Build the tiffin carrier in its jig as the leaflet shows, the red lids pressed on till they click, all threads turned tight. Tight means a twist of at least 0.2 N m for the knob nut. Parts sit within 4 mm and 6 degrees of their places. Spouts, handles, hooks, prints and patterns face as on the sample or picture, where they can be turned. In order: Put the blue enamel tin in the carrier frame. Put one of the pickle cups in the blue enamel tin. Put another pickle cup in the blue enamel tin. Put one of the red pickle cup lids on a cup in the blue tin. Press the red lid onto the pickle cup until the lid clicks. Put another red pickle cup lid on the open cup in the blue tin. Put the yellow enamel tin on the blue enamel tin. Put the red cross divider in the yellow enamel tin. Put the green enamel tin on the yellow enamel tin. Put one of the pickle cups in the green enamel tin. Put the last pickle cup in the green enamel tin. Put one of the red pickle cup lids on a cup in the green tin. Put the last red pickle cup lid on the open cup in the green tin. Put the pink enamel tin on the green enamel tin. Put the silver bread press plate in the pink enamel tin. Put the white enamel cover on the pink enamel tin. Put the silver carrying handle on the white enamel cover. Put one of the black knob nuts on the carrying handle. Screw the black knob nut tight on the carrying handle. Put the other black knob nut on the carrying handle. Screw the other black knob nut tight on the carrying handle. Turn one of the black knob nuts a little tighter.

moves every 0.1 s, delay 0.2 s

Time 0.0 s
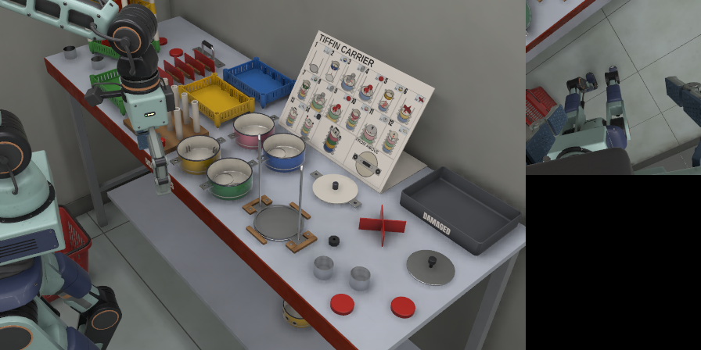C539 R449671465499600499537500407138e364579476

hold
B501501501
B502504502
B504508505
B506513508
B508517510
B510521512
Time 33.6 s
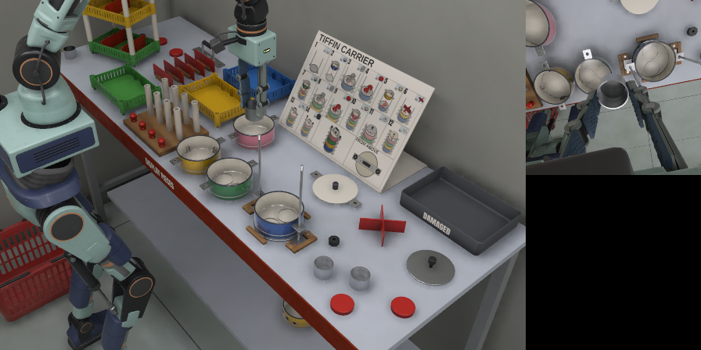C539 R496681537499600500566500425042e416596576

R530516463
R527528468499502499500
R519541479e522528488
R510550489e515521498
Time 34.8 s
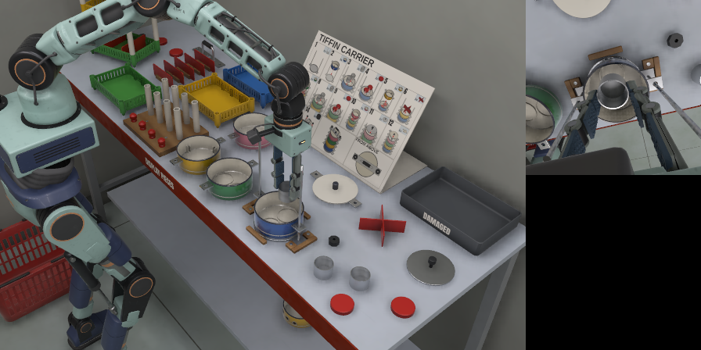C539 R513725515500600500563500422042e443626562

hold
hold
R501507501
R501514502
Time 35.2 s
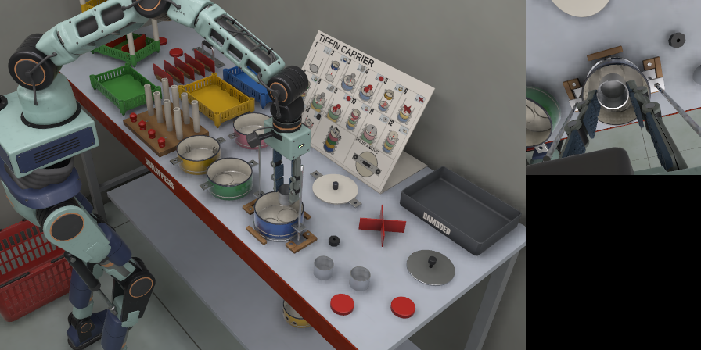C539 R513726515500600500563500422042e443626562

R501520501
R501522501
R500520500
R500515500
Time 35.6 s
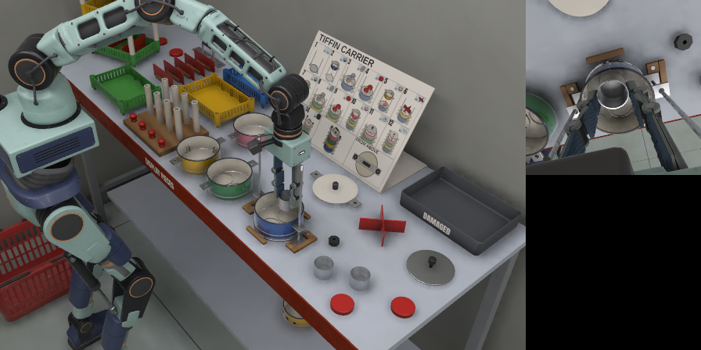C539 R513733516500600500563500422042e444629561

R500512500
R500509500
R500505500
hold
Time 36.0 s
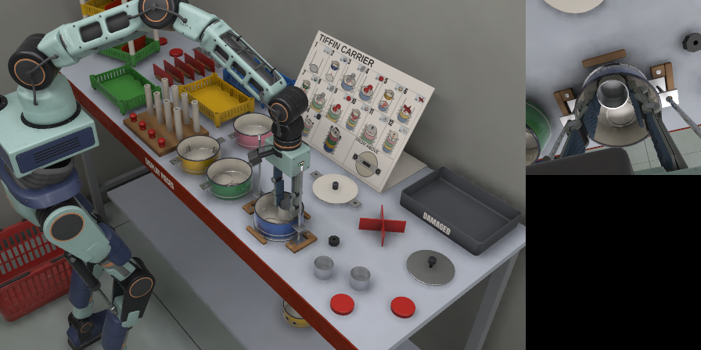C539 R513739516500600500563500422042e446632561

hold
R500502500500500500510
R500502500500500500508
hold
hold
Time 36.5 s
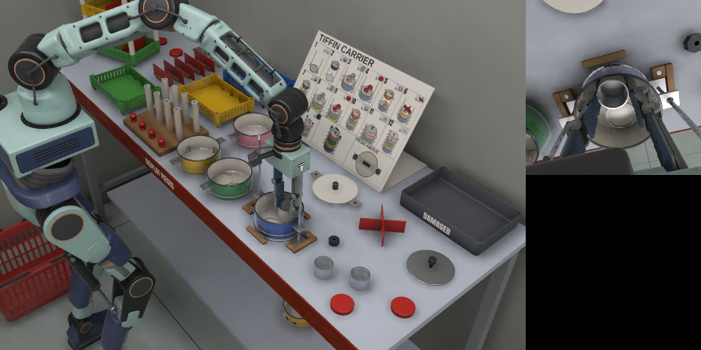C539 R513740516500600500563500422042e446633561

R500494500
R500486500
R500474500
R500461500e493484504
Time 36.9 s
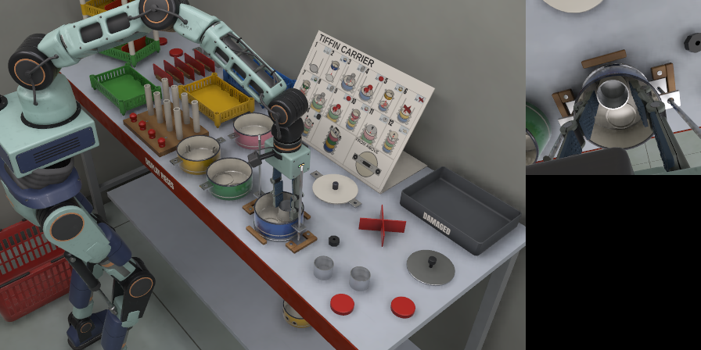C539 R513738516500600500563500422051e445632561

R499451500e491481505
R499447500
R499446499
R500447499
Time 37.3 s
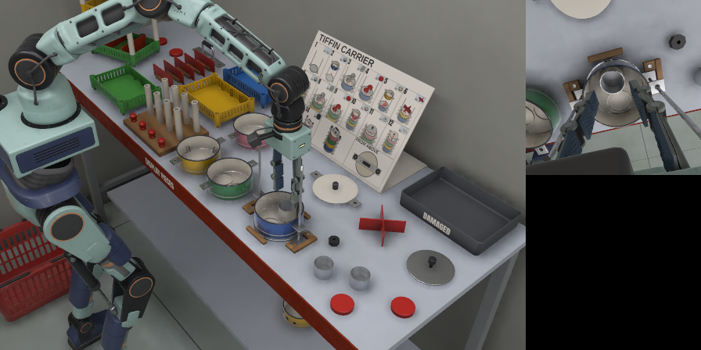C539 R513721516501600500563499422051e441623562

R499447501
R497448505
R492454514
R484463526501501501500
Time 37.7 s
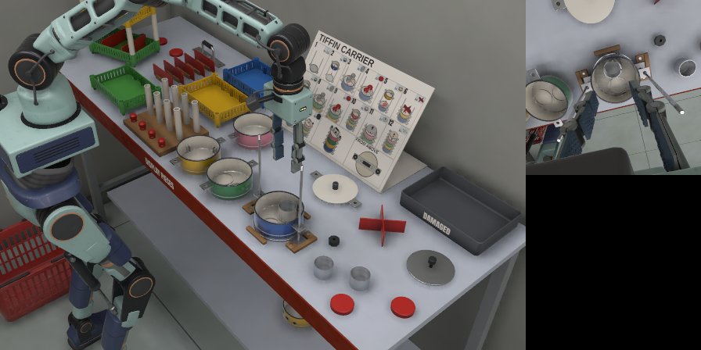C539 R513700516501600500562499422051e438618562

R477476537e476471528
R473489543500502500500e472470534
R473498546
R472500546500501501500
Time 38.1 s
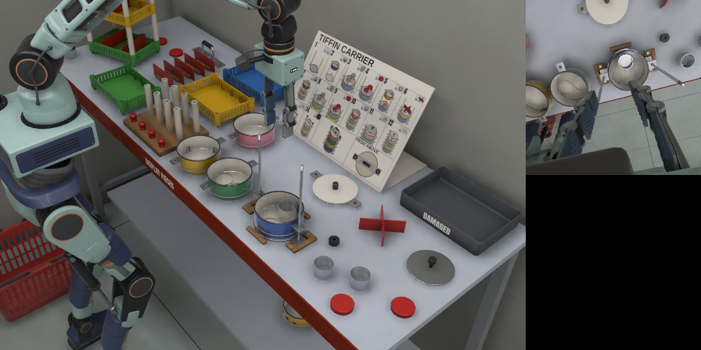C539 R507684526500600500562500421051e429607569

R471500546500501501500
R472500546501501501500
R471501546501502501500
R470502544
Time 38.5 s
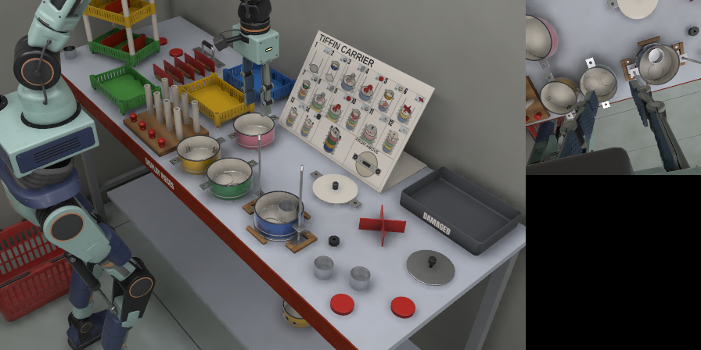C539 R495683546501600500560499420051e414595581

R468504544500501501500
R466506542500501501500
R465508540501502501500
R464509538
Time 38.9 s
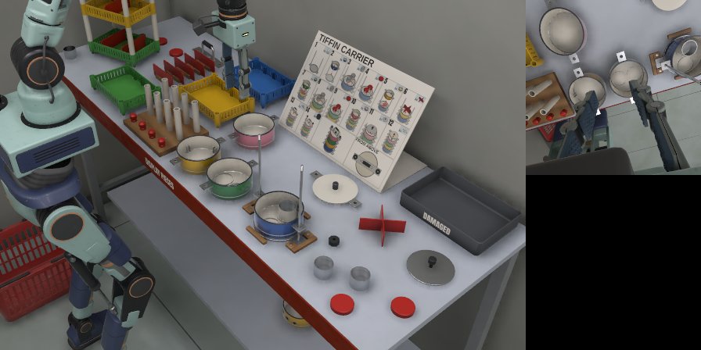C539 R482684566501600500558499419051e399587585

R462510538501501501500
R462510538500501501500
R462510538500502501500
R463510537
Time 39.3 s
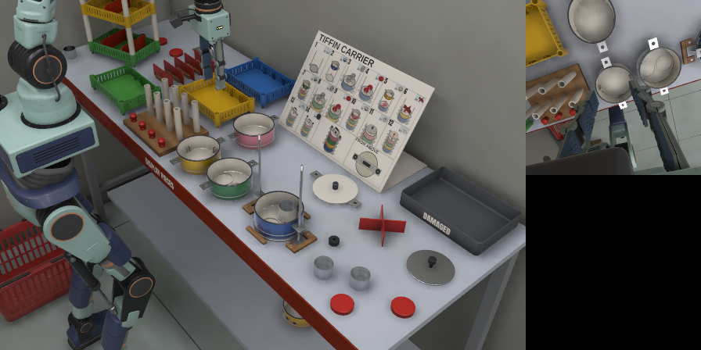C539 R466688583501600500556500417051e385582582

R462511537501501501500
R461511537501501501500
R462510538500502501500
R463510537
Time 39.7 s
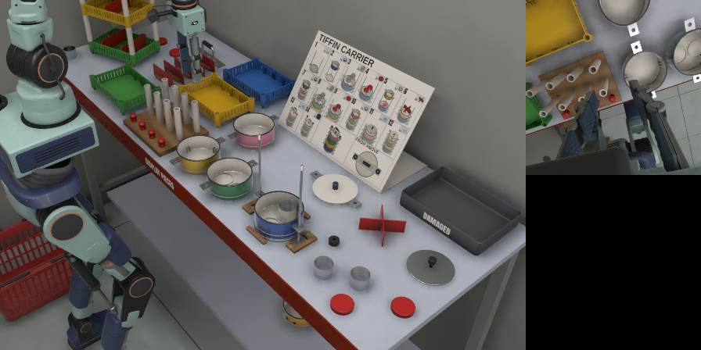C539 R450692599501600500555500416051e375580577

R462510538501501501500
R463510537501501501500
R463510537501502501500
R462511537
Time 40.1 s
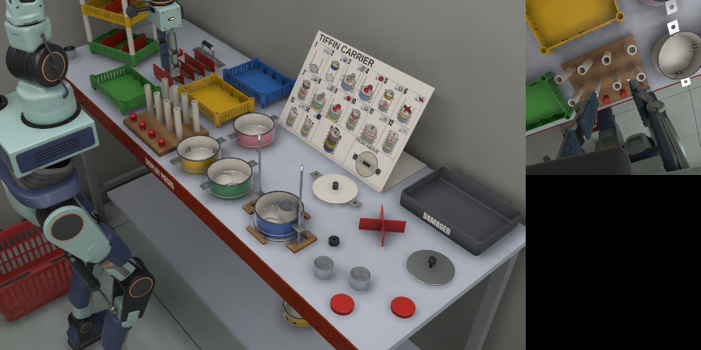C539 R432697618500600500553500415051e371579575

R462510537501501501500
R462510537500501501500
R462511538500502501500
R462511538
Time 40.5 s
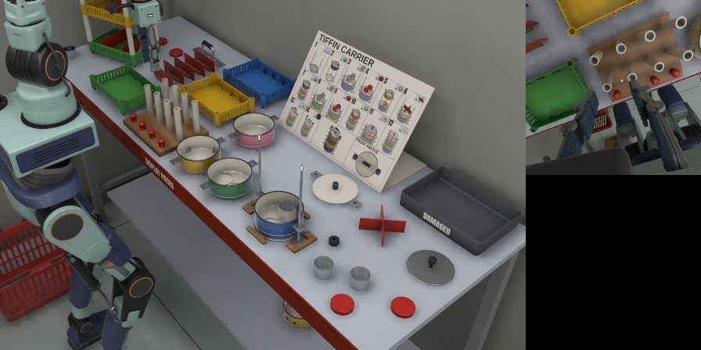C539 R418701632500600500551500414051e370580578

R463510538501501500500e494504522
R463510537501501500500e492505524
R462510537501501501500e493505526
R462510538501502501500
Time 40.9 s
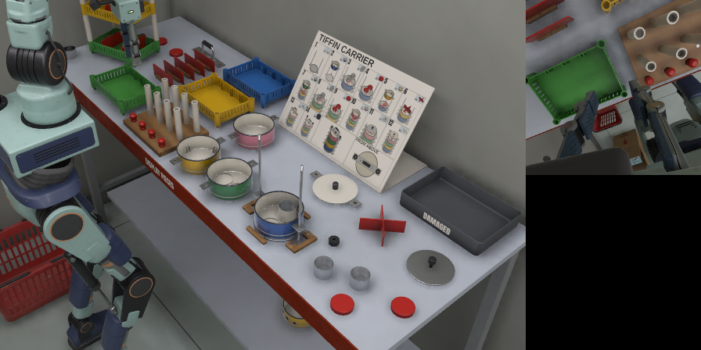C539 R401706649500600499549499413051e369581588

R463510538
R463510537501501501500
R462510537501501501500
R462510538501502500500
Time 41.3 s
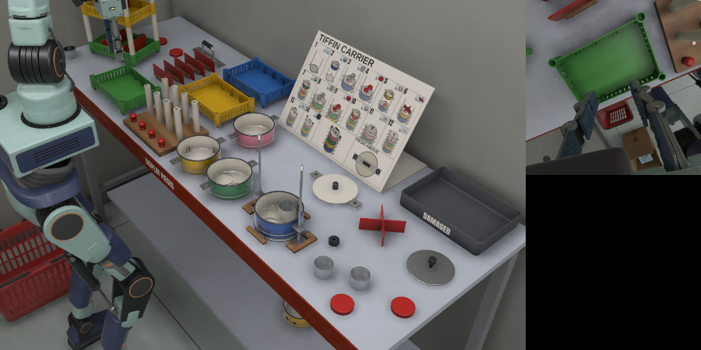C539 R383711667500600500547499412051e365585603

R463510537
R463510538501501501500
R462510538501501501500
R462510537
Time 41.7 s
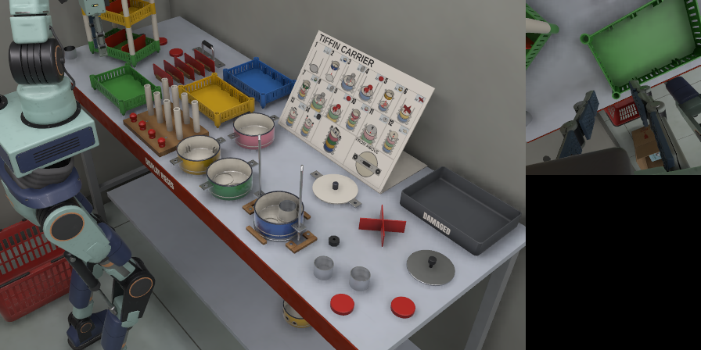C539 R369715682501600500545499411051e360590613

R462510537501501500500
R463510537501502500500
R462510538501502501500
R462511537
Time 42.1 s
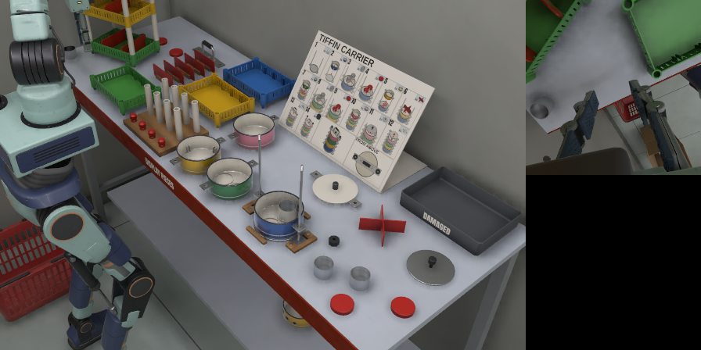C539 R353720698500600500544500410051e353599625

R463510537501501500500
R463510538
R464510536501501501500
R467510534501502501500
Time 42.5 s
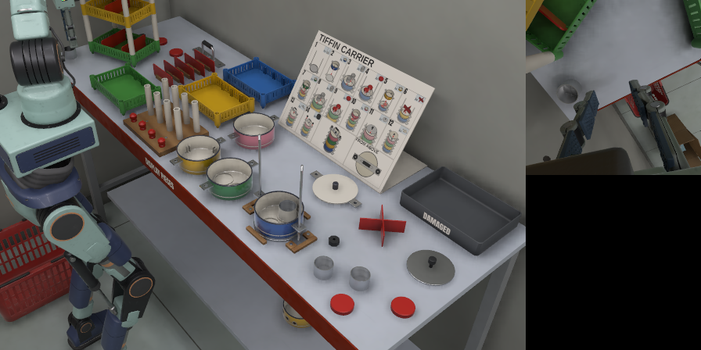C539 R336724714500600500542500409051e345612637

R473507527
R482504518
R491501510
R497500505
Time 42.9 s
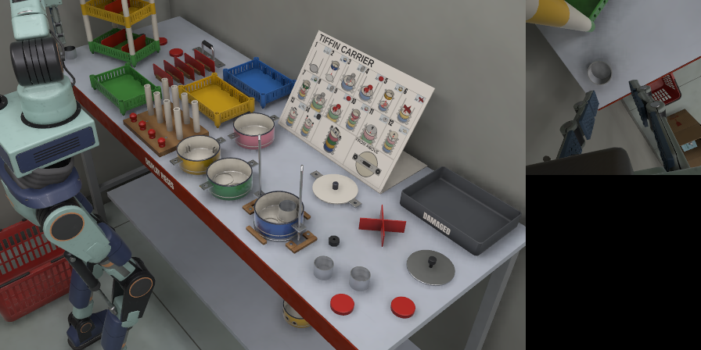C539 R322728728500600499540499408051e339629647

hold
R500500500
hold
R502495501500500500507
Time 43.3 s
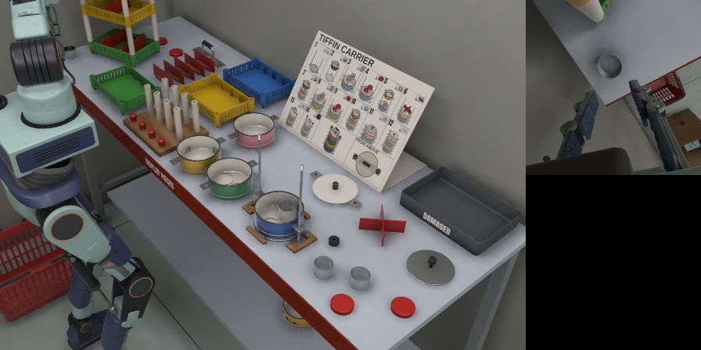C539 R320729731500600500540500408051e338633648

R504486502
R510492504
R517512506
R519524507
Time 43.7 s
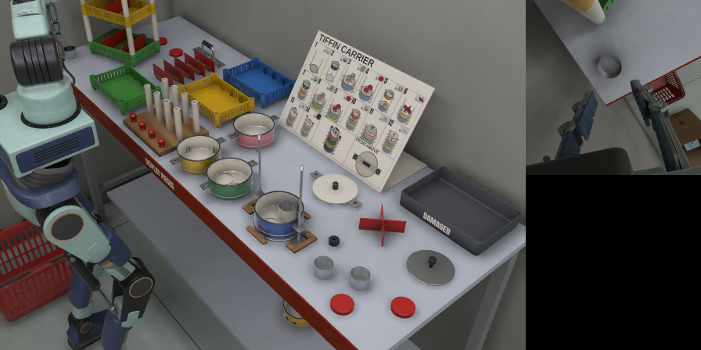C539 R321726732500600500540500408058e339632648

R513521506
R507512503
hold
hold
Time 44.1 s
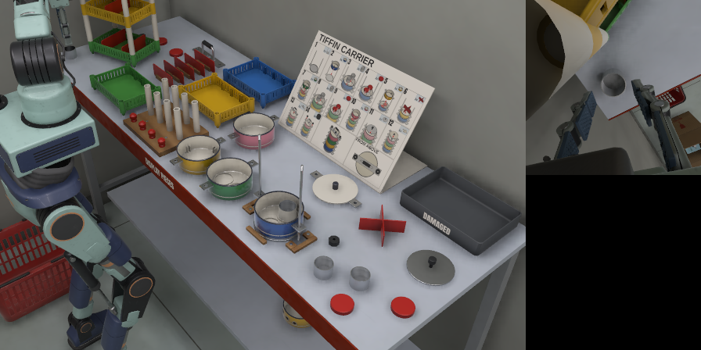C539 R328733734500600500540500408058e342637651

R500500500
hold
R500505500
R500514500
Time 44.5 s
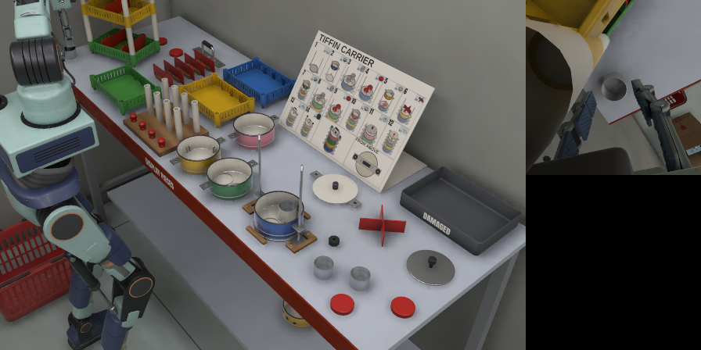C539 R328734734500600500540500408058e342637651

R499521500
R499521500
R500515500
hold
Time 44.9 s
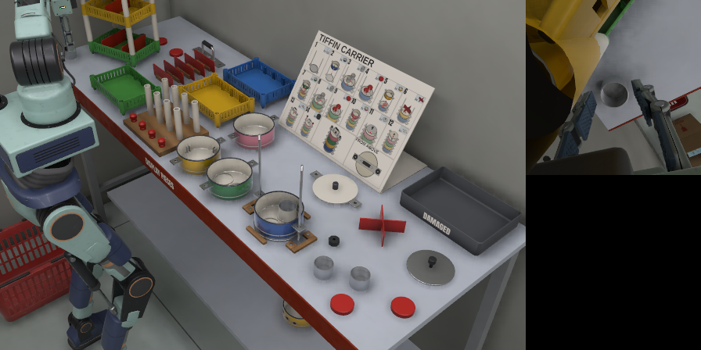C539 R328740734500600500540500408058e342639652

hold
hold
hold
R500500501500500500460
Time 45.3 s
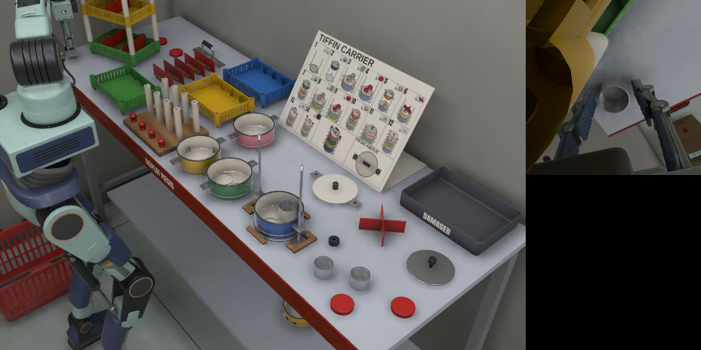C539 R328743734500600500540500408058e342641653

R500500500500500500460
R500500500500500500460
R499500500500500500460
R499500500500500500490
R500500500500500500490
